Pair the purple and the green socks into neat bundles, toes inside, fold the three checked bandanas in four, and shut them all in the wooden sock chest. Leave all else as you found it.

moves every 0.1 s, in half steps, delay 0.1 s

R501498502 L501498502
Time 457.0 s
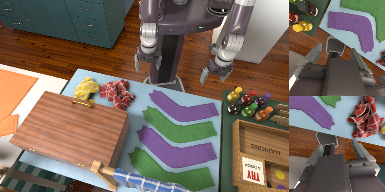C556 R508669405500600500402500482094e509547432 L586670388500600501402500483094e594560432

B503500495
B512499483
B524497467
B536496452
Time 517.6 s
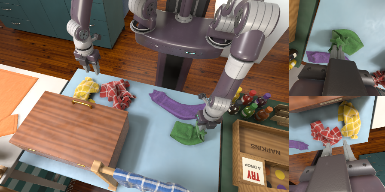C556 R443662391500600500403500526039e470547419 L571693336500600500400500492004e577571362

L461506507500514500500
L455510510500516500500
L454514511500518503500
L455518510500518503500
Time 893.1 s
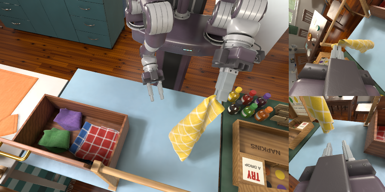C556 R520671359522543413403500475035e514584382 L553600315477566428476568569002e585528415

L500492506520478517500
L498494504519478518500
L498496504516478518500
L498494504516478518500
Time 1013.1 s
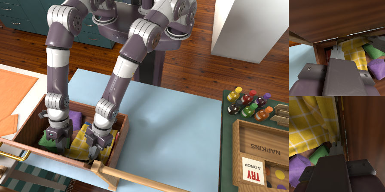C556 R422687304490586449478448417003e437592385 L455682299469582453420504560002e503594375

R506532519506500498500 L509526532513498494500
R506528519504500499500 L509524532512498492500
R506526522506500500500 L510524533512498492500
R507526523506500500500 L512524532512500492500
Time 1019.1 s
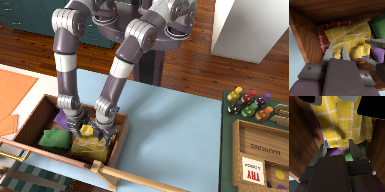C556 R433702335499600493475493403075e440591385 L459694319483596476420500559028e500594377

R499468496496500501500 L514450546507500496500
R499468496496500501500 L518442548507500496500
R500470494494500502500 L524436543
R500478497496500501500 L529436536503500497500
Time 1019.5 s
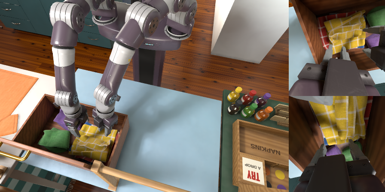C556 R433695334498599490475490404075e440586386 L463683328485597480420500559028e502580382

R500482497494500500500 L535436531503498497500
R499484496 L538436525
R499482496496500501500 L545440524502496499500
R499482496494500502500 L552446526502494499500
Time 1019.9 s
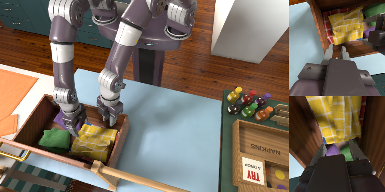C556 R432692333498599487475487404075e440584387 L469671333486597481419500559028e507570386

R500484494 L559454531503494497500
R500488494496500501500 L566464536503494497500
R500492497 L568474536505492496500
R499492498497500500500 L570480535505490496500
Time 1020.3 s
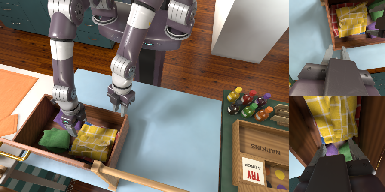C556 R432690331497599484475483405075e440582388 L481662339488597481416500555028e514559392

R499492498497500500500 L570480535505490496500
R500492497496500501500 L573484535505488496500
R500492497 L573486535505488496500
R500492497 L576490535506488498500
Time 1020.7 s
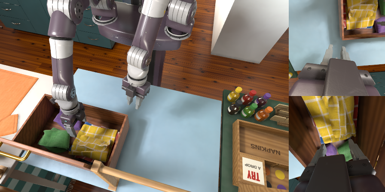C556 R432688330497598481475481405075e440581388 L498658347491598483412500547028e524550399

R499492498497500500500 L571492533506488498500
R499494498496500501500 L569494530505488496500
R499496498 L556498525505490496500
R500496500 L540500518503492497500
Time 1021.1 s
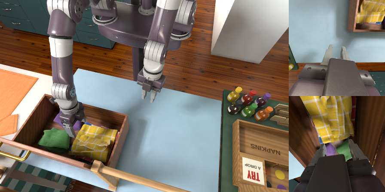C556 R432687330497598480475479405075e440580389 L511657353494599486408500540028e531547404

L521498509
hold
L503498503
hold
R501498502500500500460
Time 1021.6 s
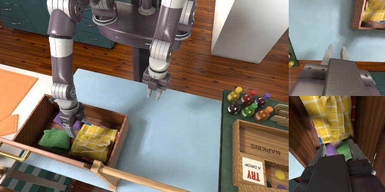C556 R431687329496598480475479405075e440580389 L514658355495599487408500538028e532546404

R503498500500500500460
R507500496500500500460
R513502491502500499479
R521504484504500499500
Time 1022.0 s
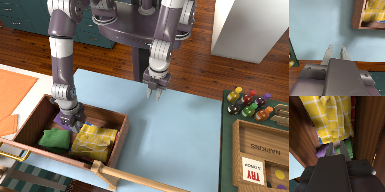C556 R433688329497598480475480405014e441581388 L514657355495599487408500538028e532546404

R524506479506500498500
R528510478506500498500
R528514478506500498500
R527516479504500499500
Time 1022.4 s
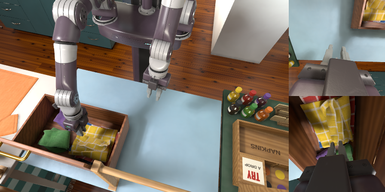C556 R437689325498599484475484404014e443586386 L514657354495599487408500538028e532546404

R528518481504500499500
R527518482504500499500
R525520483504500499500
R524524485504500499500
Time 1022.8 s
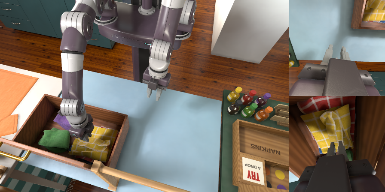C556 R444694320499599489475489404014e447597382 L514657355495599487408500538028e532546404

R521528487
R516532491502500499500
R510532494
R504534499
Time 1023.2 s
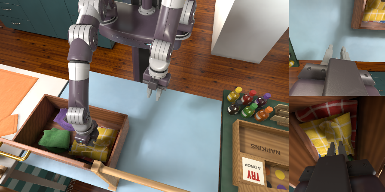C556 R448701317499600491475492404014e449608381 L514657354495599487408500538028e532546404

R501528502
R500518503
R500508503
hold
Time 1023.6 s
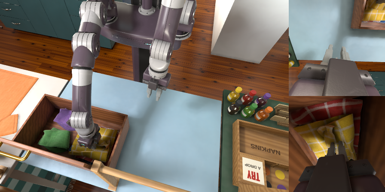C556 R448706317499600491475491404014e449613381 L514657354495599487408500538028e532546404

hold
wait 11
R501500504
R501502504502500499500
R502502509503500500500
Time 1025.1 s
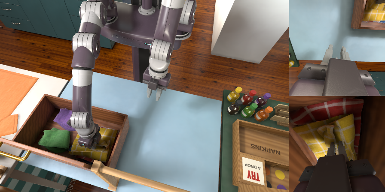C556 R448706317499600491475491404014e449613381 L514657354495599487408500538028e532546404

R502502514503500500500
R504500517503500500500
R506500519504500499500
R506498519504500499500
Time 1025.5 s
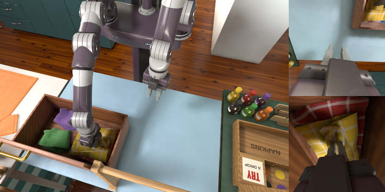C556 R449707319499600493475493403014e450612381 L514658354495599487408500538028e532546404

R503498519503500500500
R503498519503500500500
R504498517503500500500
R503498513503500500500
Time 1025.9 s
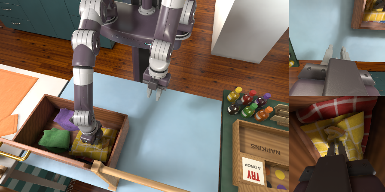C556 R450707322500600496475496403014e450609381 L514658354495599487408500538028e532546404

R502498509
hold
hold
hold
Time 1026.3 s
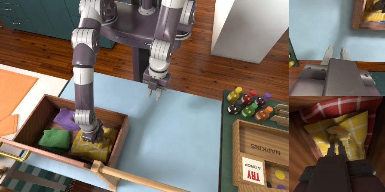C556 R450707324500600497475497403014e450608382 L514657354495599487408500538028e532546404

R500492503
R501486504
R500474506
R498464507
R487462506497500500500
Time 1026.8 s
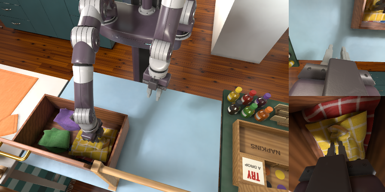C556 R450705324500600497475497403014e450605382 L514658354495599487408500538028e532546404

R477466504494500500500
R466472500
R460480500496500501500
R458490497
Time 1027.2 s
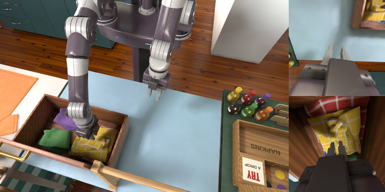C556 R445697324500600494475494403014e447596383 L514657355495599487408500538028e532546404

R458494497497500503500
R459496496
R461498494
R472500495
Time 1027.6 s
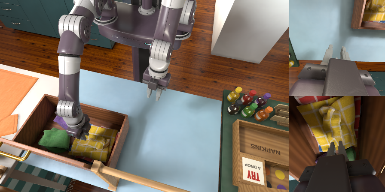C556 R437697323499600492475492404014e443597383 L514657354495599487408500538028e532546404

R482498497
hold
hold
hold
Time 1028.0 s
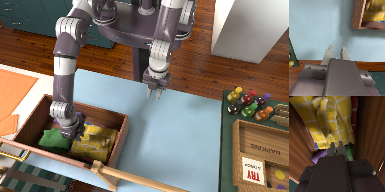C556 R433697322499600492475492404014e441599383 L514657354495599487408500538028e532546404

R500502503498500501486
R497506503
R496512501500500500500
R496516501502500499500
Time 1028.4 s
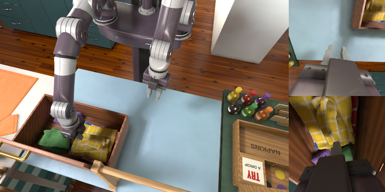C556 R432698322498600491475491404000e440600383 L514657355495599487408500538028e532546404

R496520501
R496522501502500499500
R497522503
R498522504503500500500
